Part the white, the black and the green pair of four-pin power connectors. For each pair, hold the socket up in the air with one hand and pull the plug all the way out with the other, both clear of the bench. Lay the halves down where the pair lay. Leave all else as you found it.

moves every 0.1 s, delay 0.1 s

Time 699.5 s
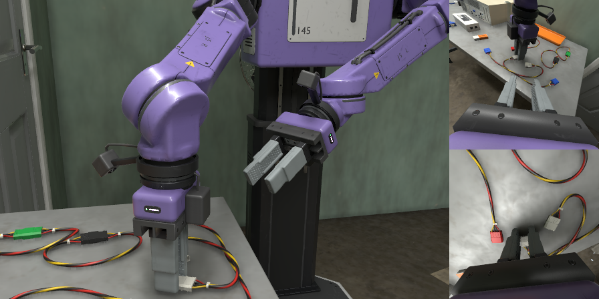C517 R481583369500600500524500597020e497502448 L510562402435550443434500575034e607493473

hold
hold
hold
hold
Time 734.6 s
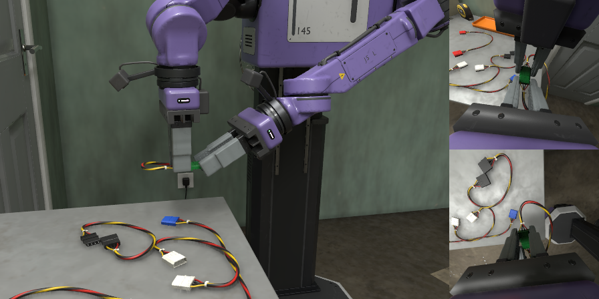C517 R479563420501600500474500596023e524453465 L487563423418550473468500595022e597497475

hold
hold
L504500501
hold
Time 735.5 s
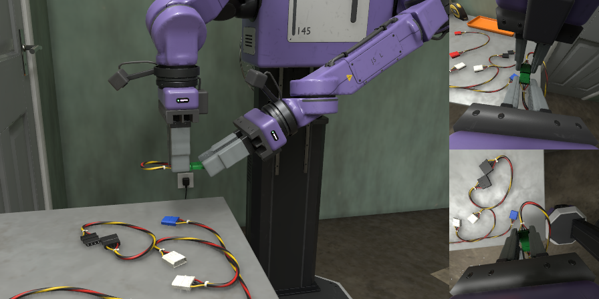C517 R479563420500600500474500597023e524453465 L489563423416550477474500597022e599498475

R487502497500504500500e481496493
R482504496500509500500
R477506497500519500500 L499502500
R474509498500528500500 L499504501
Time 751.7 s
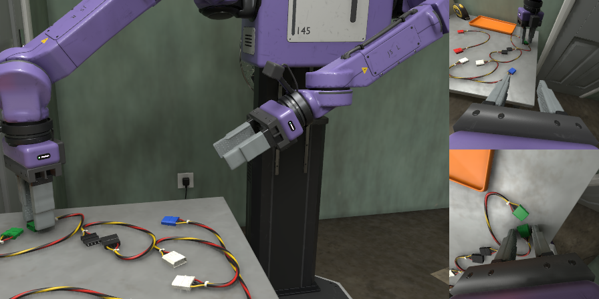C517 R425580407500600500430500572034e482479449 L497560429416550477474500597066e610492473

R503447485500500500524e514482502 L518482518
R504445480e514485502 L511489512
R505448478e513491501 L505494506
R505459481e510497500
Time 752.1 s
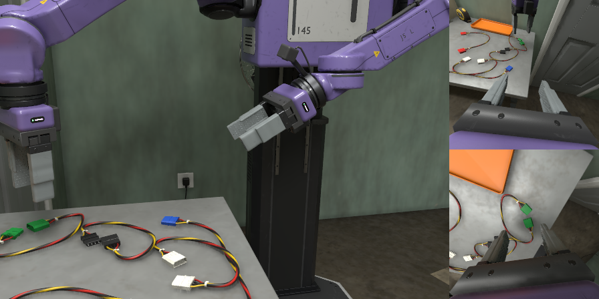C517 R426565403500600500430500572066e486472449 L503554435416550477474500597066e617485473

R503470486e507500500
R502483492
hold
hold
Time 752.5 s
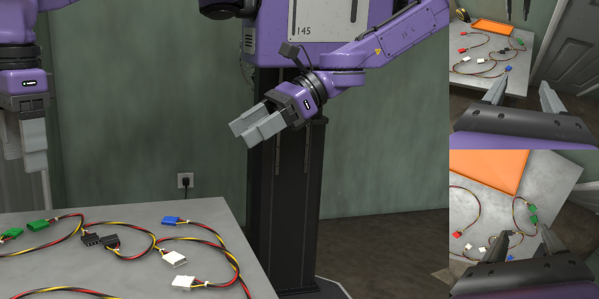C517 R427554398500600500430500572066e488472449 L503553435416550478474500597066e618485473

hold
hold
hold
hold
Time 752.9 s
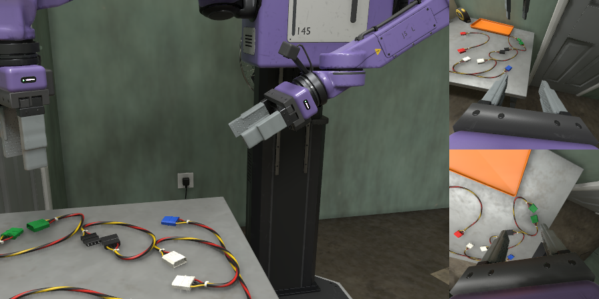C517 R427553398500600500430500572066e488472449 L503553435416550478474500597066e618485473

hold
hold
hold
hold
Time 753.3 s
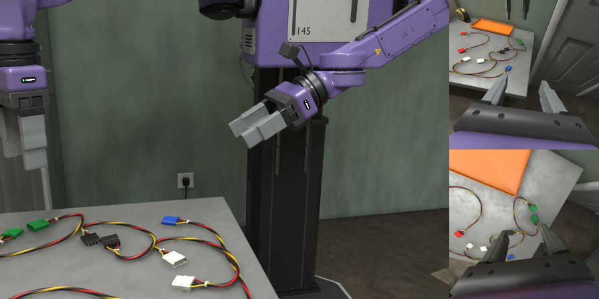C517 R427553398500600500430500572066e488472449 L503553435416550478474500597066e618485473

done
